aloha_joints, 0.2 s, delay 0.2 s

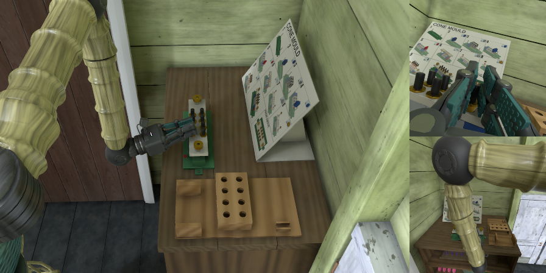R joints 100 -14 -2 112 -109 -103 14, 644 -327 934, 57 -79 21, -81 -58 -1, 11. Torso joints 763. Base. Camera -162 -662 1852, 63 22 -74, 33 -94 0
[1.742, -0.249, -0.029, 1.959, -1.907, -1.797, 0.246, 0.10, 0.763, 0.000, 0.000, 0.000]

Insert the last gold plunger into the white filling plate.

[1.722, -0.250, -0.035, 1.942, -1.904, -1.796, 0.249, 0.07, 0.763, 0.000, 0.000, 0.000]
